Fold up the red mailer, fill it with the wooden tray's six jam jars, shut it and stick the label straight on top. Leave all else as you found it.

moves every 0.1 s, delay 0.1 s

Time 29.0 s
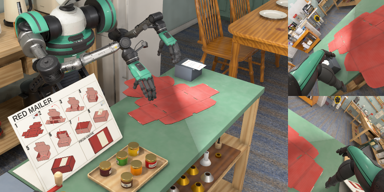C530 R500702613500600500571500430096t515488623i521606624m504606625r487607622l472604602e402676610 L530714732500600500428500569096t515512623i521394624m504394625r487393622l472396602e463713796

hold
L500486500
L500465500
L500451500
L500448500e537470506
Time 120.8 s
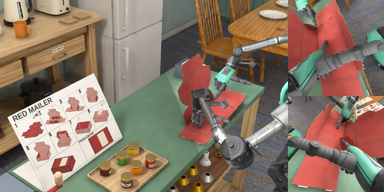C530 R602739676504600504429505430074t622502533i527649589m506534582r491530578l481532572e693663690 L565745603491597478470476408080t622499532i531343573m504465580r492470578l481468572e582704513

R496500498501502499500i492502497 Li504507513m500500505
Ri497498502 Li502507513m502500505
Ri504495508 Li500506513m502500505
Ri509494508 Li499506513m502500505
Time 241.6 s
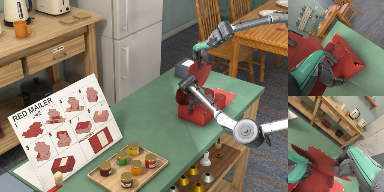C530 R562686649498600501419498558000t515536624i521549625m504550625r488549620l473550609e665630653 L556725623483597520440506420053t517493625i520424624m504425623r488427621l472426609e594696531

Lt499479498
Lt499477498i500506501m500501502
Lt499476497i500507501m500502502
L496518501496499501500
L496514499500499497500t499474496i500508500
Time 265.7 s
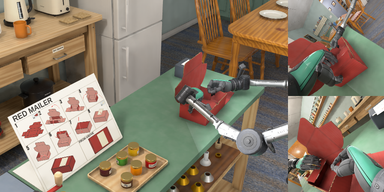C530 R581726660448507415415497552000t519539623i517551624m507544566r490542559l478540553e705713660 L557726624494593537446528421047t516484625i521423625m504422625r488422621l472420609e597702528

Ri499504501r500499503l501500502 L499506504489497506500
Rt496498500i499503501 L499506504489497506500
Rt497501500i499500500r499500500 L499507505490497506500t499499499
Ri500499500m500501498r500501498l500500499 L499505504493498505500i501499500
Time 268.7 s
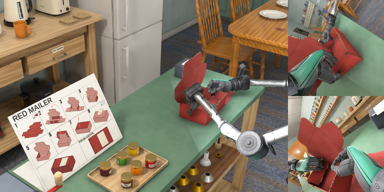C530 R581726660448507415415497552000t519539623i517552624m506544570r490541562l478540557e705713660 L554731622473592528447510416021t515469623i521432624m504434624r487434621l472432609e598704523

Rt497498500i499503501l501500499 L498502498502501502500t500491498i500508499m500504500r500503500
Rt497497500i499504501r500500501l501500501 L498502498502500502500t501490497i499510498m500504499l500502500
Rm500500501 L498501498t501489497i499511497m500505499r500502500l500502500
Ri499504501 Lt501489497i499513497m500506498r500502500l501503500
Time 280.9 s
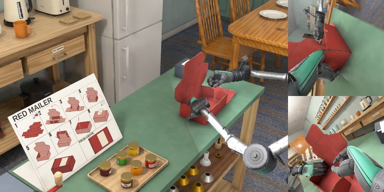C530 R584718665453518414412485545000t515536624i516557625m506544574r490540566l479539560e706708665 L553738621456580540445511417005t513462622i521442623m505441624r487440621l472438610e603710514

R507493508510496503500 L501507498
R507493508511495504500 L501508497499501500500
R509494508512495504500
R511496508514494505500
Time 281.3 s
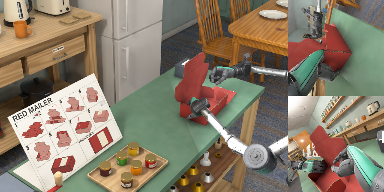C530 R588715668457529414410474536000t515536624i516557625m506544574r490540566l479539560e706706667 L553738621456580541444511418005t513462623i521443624m505441624r488440621l472438610e603710513

R514497508516493505500
R515498507517493506500
R515498506517493506500
R516499506517493505500
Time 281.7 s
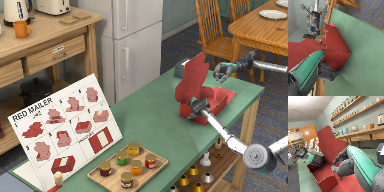C530 R594715671462546420411459519000t515536624i516557625m506544574r490540566l479539560e707703669 L553738621456580541444511418005t513462623i521443624m505441624r488440621l472438610e603710513

R516498506517492506500
R516498506517492506500
R515499506517493505500
R516499506517493505500e510491506
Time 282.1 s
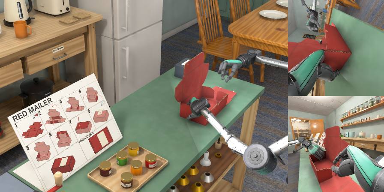C530 R602714674465562430414449497000t515536624i516557625m506544574r490540566l479539560e710701671 L553738621456580541445511418005t513462623i521443624m505441624r488440621l472438610e603710513

R516499506517493506500e510491506
R516498506517492506500
R516499505517492506500 Li500505498r500502500l501502499
R516499505517493506500
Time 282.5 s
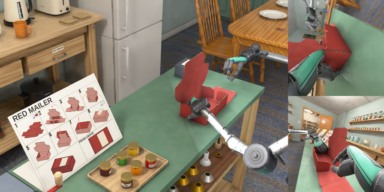C530 R609714678466575444421445475000t515536624i516557625m506544574r490540566l479539560e715697673 L553738621456580541445511418005t513462623i521443624m505441624r488440621l473438609e603710513

R516499505517493505500
R517499505517493505500 Lt503486495r500503499l501500500
R517500505517493506500
R516500505517493506500
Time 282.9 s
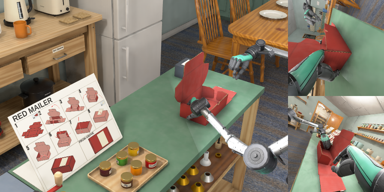C530 R617714681462585463431448450000t515536624i516557625m506544574r490540566l479539560e721695674 L553738621456580541444511418005t513462623i521442623m505441624r487440622l473438609e603710513

R511499504512495504500
R505500502505497501500
hold
R499500500
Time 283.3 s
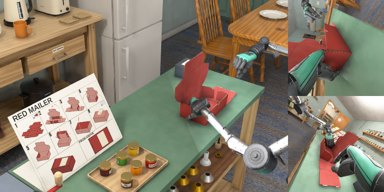C530 R619714682462587469434450444000t515536624i516557625m506544574r490540566l479539560e724694675 L553738621456580541445511418005t512462623i521442623m505441624r487440622l474438609e603710513

Ll499500500
hold
Ri500501500
Rt500493502i499510503m499501505r500500502
Rt499477503i499526503m499506526r500498516l501497508
Rt500463501i501535501m497531545r498517545l500503531
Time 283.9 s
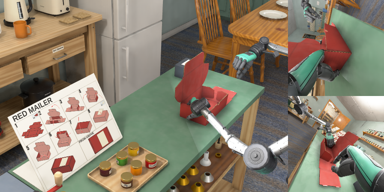C530 R619714682462587468434450444014t515527626i515569628m504544583r490539571l479538562e724694675 L553738621456580541445511418005t512462623i521442623m505441624r487440622l473438609e603710513

Rt501461497i503535497m501554542r496548552l496531547
Rt501473495i502526495m502550523r498561535l492561534
Ri502512497m499528506l492556511
Ri502505499m498515500r501521499l498530496
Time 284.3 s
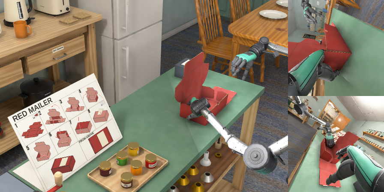C530 R619714682462587468434450444094t515490624i519603625m506596626r487590623l473583610e723694675 L553738621456580541445511418005t512462623i521442623m505441624r487440622l473438609e603710513

Rt500499500r500511499l501511495
Ri501500500l501507496
Rl500506497
hold
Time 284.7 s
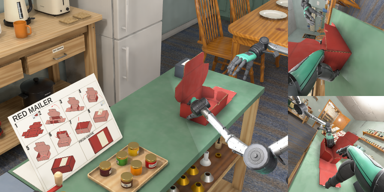C530 R619714682462587468434450444096t515488623i521604625m504606626r487606622l473601604e723694675 L553738621456580541445511418005t512462623i521442623m505441624r487440622l473438609e603710513

L501508496 B501500500
L503508495 B504499500
L505508493 B506499500
L506508492 B508498499
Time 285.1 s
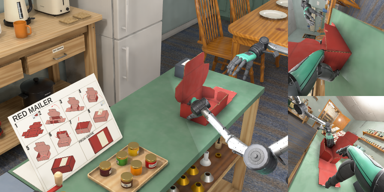C530 R618714682462587468434450444096t515488623i521604625m504607626r487606622l472604603e722694675 L553738621456580541445511418005t512462623i521443623m505441624r487440622l473438609e602710513

L508508490 B511498499
L509508489 B513498499
L510508489 B514498499
L510508487 B514497499
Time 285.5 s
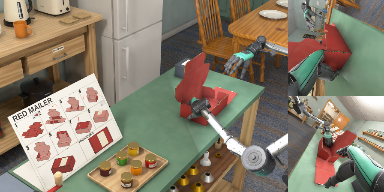C530 R615714686462587468434450444096t515488623i521604625m504607626r487606622l472604603e719694679 L553738621456580541444511418005t512462623i521443623m505441624r487440622l473438609e600711511

L511508487 B515497499
L511508488499500500500 B515497499
L511508488 B515497500
L510508489 B514497500
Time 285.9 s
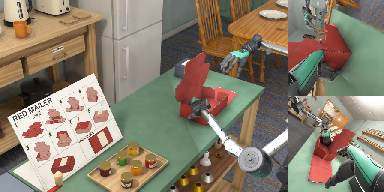C530 R611714691462587469433450444096t515488623i521604625m504607626r487606622l472604603e714694683 L553738621456580541444511418005t512462623i521443623m505441624r487440622l473438609e597712510

L509508490 B512498499
L507508491 B510498499
L506508493 B509498499
L504508495 B506499500
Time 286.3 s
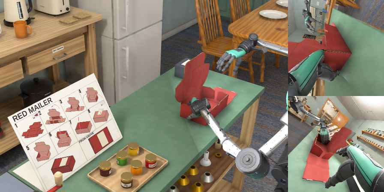C530 R607714694462587469433450444096t515488623i521604625m504607626r487606622l472604603e711694687 L553738621456580541444511418005t512462623i521443623m505441624r487440622l473438609e595712509

L502508497 B503500500
hold
L500508499
hold
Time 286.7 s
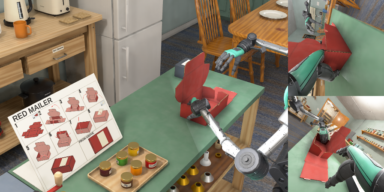C530 R606714695462587469433450444096t515488623i521604625m504607626r487606622l472604603e711694687 L553738621456580541444511418005t512462623i521443623m505441624r487440622l473438609e595712509

hold
L499502500500500500500
L499504500
L499508500
L500510500
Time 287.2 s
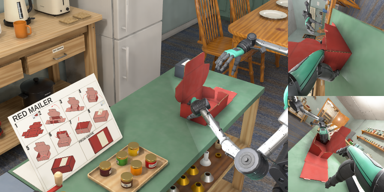C530 R606714695462587469433450444096t515488623i521604625m504607626r487606622l472604603e711694687 L553738621456580541444511418005t513462623i521443623m505441624r487440622l473438609e595712509

L500511500
L499513500
hold
Lt504486495i500503500l500501500
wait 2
R500505499t500504501i500495500m500495499r500495500l500496502 L499514500
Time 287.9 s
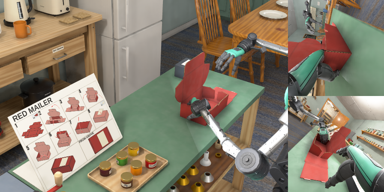C530 R607714695461587469433450444096t515488623i521604625m504607626r487606622l472604603e711694687 L553738621456579541444512418005t512462623i521443623m505442624r487440622l473438609e595712509

R501510497499501500500t500510502i500490501m500489500r500490500l500492504
R501513496t500512501i500490500m500488500r500489499l500490505
R501513496499501500500t500513500m500487500r500490499l500489503
R502512497499502501500t499510500i500493499m500488500r500489500l500495502
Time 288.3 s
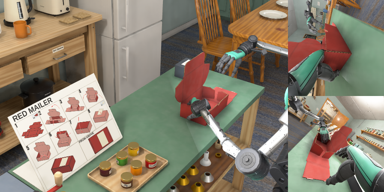C530 R607718693461586468433450445079t516499625i521592626m504595625r487595622l472593608e713695686 L553738621456579542444512418005t512462623i521444623m505442624r487440622l473438609e595712509

R502512497i500496500m500494500r500494500l500498501
R501512497t500508500i500495500r500493500l500497500
R500512497499501500500t500500499i500499500m500498500r500498500l500498500
R500513497499501501500t500502500i500496500m500496500r500497500l500498500
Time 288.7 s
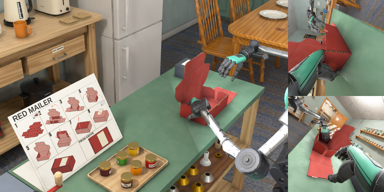C530 R609723691459586468432449447062t515509625i521587626m504587625r488586621l473586610e716697684 L553738621456579542444512418005t512462623i521444623m505442624r487440622l473438609e595712509

R499512498t500507500i500496500m500497500
R498511499498500501500t501520498i500490499m500495499l500499500
R497511499498500502500t500499500i501500500m500499500
R497511499498500502500t500494500i501502500
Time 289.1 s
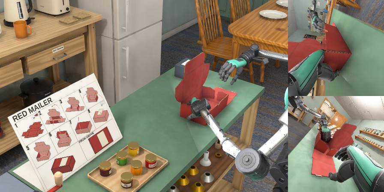C530 R609727690457584467433446449045t515521624i521579625m504582625r488584621l472586609e716699683 L553738621456579542444512418005t512462623i521444623m505442624r487440622l473438609e595712509

R498511499498500502500
R497511499498500503500m500501500
R497510498498500503500
R498507499
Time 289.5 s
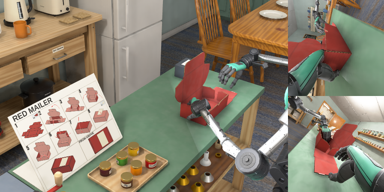C530 R608731689454581465436442450056t515511624i521583625m504583625r488584621l472586609e715703681 L553738621456579542444512418005t512462623i521444623m505442624r487440622l473438609e595712509

hold
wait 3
R498501501
R497501502
hold
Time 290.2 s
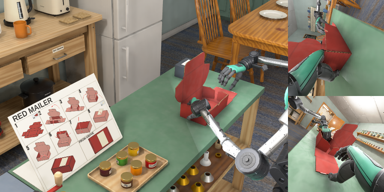C530 R608732689453581464436441451057t515511624i521583625m504583625r488584621l472586609e715703680 L553738621456579542444512418005t512462623i521444623m505442624r487440622l473438609e595712509

hold
hold
R498502501
hold
R498502501
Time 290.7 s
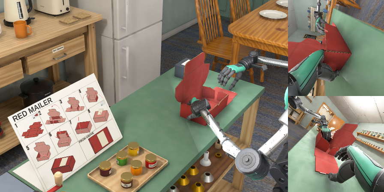C530 R607733689453581464436441451057t515511624i521583625m504583625r488584621l472586609e714703680 L553738621456579542444512418005t512462623i521444623m505442624r487440622l473438609e595712509

R499502501
R499503501
hold
R498502501
hold
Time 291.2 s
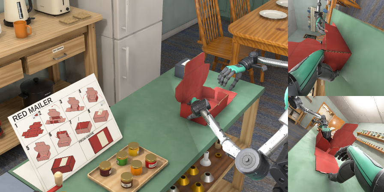C530 R608733689453581464436441451056t515512624i521583625m504583625r488584621l472586609e714703680 L553738621456579542444512418005t512462623i521444623m505442624r487440622l473438609e595712509

hold
Rt500499500
R499502501
hold
hold
R498502501t500498500
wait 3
R498503500t500497500
R497503499
R497503498
R497503498
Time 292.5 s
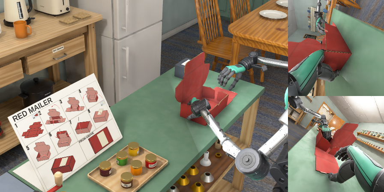C530 R607733689453581464436441450057t515511624i521583625m504583625r488584621l472586609e714703680 L553738621456579542444512418005t512462623i521444623m505442624r487440622l473438609e595712509

R497503499
R497503499
R497503498
R497503498
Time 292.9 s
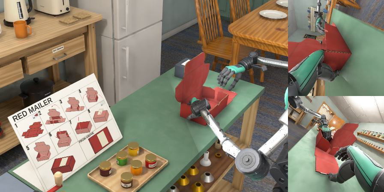C530 R607733688454581465436442450057t515511624i521583625m504583625r488584621l472586609e714703680 L553738621456579542444512418005t512462623i521444623m505442624r487440622l473438609e595712509

R497503499t500497501
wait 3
Rt501497500
hold
R497504499
R496504498
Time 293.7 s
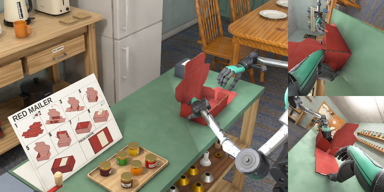C530 R607733688454581465436442450057t515511625i521583625m504583625r488584621l472586609e714703680 L553738621456579542444512418005t512462623i521444623m505442624r487440622l473438609e595712509

hold
R497504498t501498499
hold
hold
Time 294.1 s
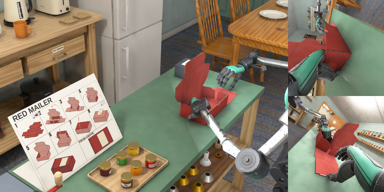C530 R606733687454581465436442450058t515510624i521583625m504583625r488584621l472586609e714704680 L553738621456579542444512418005t512462623i521444623m505442624r487440622l473438609e595712509

hold
R497503499
Rt501499501
R497503498
hold
R497504498
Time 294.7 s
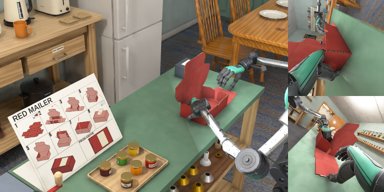C530 R606733687454581465436442450059t514509624i521583625m504583625r488584621l472586609e714704680 L553738621456579542444512418005t512463623i521444623m505442624r487440622l473438609e595712509

R496504498t502501500
hold
hold
Rt502502500
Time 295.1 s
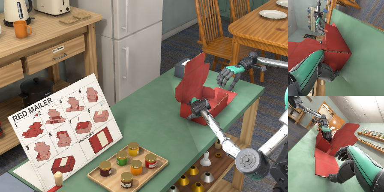C530 R606733687454582465435442450059t514509625i521583625m504583625r488584621l472586609e714704680 L553738621456579542444512418005t512463623i521444623m505442624r487440621l473438609e595712509

hold
Rt503503501
hold
R497504498t503504501
R496504497
Rt503504500 L499515500
hold
Rt503505500
hold
Rt504506500
hold
Rt504507500
hold
R496504497t504507500
R496503497
Rt504508500
R496502497
R496501497
R496500497t505509500
R496499497t505510500
R496498497
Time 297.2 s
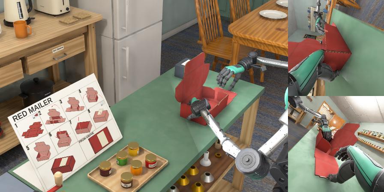C530 R606733687454582465436442450060t514508624i521583625m504583625r488584621l472586609e714704680 L553738621456579542444512418005t512463623i521444623m505442624r487440621l473438609e595712509

R496497497t505512500
R496497497
R495496497t505514499
R495496497
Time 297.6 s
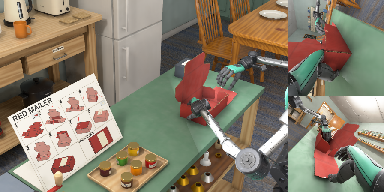C530 R606731686454582465436442450061t514507625i521583625m504583625r488584621l472586609e714703680 L553738621456579542444512418005t512463623i521444623m505442624r487440621l473438609e595712509

R496496497t505515499
R496496497t505516499
R495496496t505516499
R495496496t505517499
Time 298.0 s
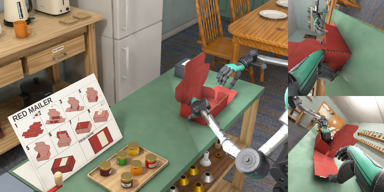C530 R606729686454582465435442450060t515508624i521583625m504583625r488584621l472586609e715702681 L553738621456579542444512418005t512463623i521444623m505442624r487440621l473438609e595712509

R495496496
R495496496t506517499
R494496495t506517499
R494496495t505517499
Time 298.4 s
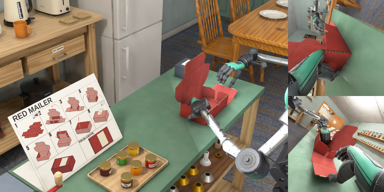C530 R605727686454582465435442450059t515509624i521583625m504583625r488584621l472586609e715702681 L553738621456579542444512418005t512463623i521444623m505442624r487440621l473438609e595712509

R495496496t505518498
hold
hold
R495502496
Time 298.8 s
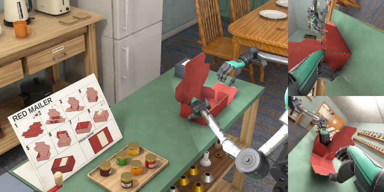C530 R605725686454582465435442450055t516513624i521583625m504583625r488584621l472586609e715701682 L553738621456579542444512418005t512463623i521444623m505442624r487440621l473438609e595712509

Rt504513499
hold
R495502496
R493498493t504512500
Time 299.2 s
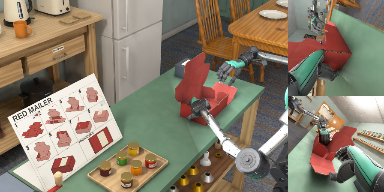C530 R605725686454582465435442450055t516513624i521583625m504583625r488584621l472586609e715701682 L553738621456579542444512418005t512463623i521444623m505442624r487440621l473438609e595712509

R491494490
R490492489t504512500
R489493488
R488495487t504511499
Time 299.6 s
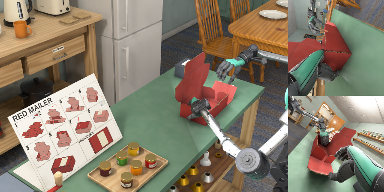C530 R603720682454582465435443450051t517517625i521583625m504583625r488584621l472586609e714700682 L553738621456579542444512418005t512463623i521444623m505442624r487440621l473438609e595712509

R488496487t503508499
R488498488t502502500
R490497490t501497501
R493498494t499494501
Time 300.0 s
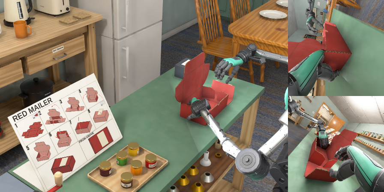C530 R600718678454581465436442450046t519522624i521583625m504583625r488584621l472586609e713701682 L553738621456579542444512418005t512463623i521444623m505442624r487440621l473438609e595712509

R496500498t498492500
Rt497492500
Rt497494500
R500500503t498503500i500497500m500497500r500497500l500498500
